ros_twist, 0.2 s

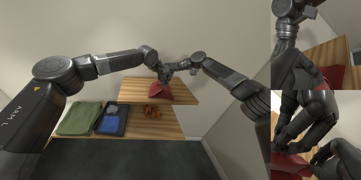R 625 -175 418, 26 32 -91, 25 89 38, 0, tips 17 45 123, 21 58 126, 4 53 125, -13 49 121, -28 51 109. L 525 -172 431, 14 -12 -98, -42 89 -17, 0, tips 13 -40 124, 20 -50 126, 4 -50 125, -12 -47 122, -27 -49 110. Base. Head 0 35. Camera 82 -2 707, 81 0 -58, 0 -100 0

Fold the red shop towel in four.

right_twist: {linear: {x: -0.004, y: -0.067, z: -0.054}, angular: {x: 0.08, y: 0.02, z: 0.04}}
right_gripper: {position: 0.000}
right_thumb: {thumb_x: 0.000, thumb_y: 0.000, thumb_z: 0.000}
right_index: {index_x: 0.000, index_y: 0.000, index_z: 0.000}
right_middle: {middle_x: 0.000, middle_y: 0.000, middle_z: 0.000}
right_ring: {ring_x: 0.000, ring_y: 0.000, ring_z: 0.000}
right_little: {little_x: 0.000, little_y: 0.000, little_z: 0.000}
left_twist: {linear: {x: -0.008, y: -0.076, z: -0.063}, angular: {x: 0.16, y: 0.11, z: -0.06}}
left_gripper: {position: 0.000}
left_thumb: {thumb_x: 0.000, thumb_y: 0.000, thumb_z: 0.000}
left_index: {index_x: 0.000, index_y: 0.000, index_z: 0.000}
left_middle: {middle_x: 0.000, middle_y: 0.000, middle_z: 0.000}
left_ring: {ring_x: 0.000, ring_y: 0.000, ring_z: 0.000}
left_little: {little_x: 0.000, little_y: 0.000, little_z: 0.000}
cmd_vel: {linear: {x: 0.000, y: 0.000}, angular: {z: 0.00}}
head: {pan: 0.00, tilt: 0.00}
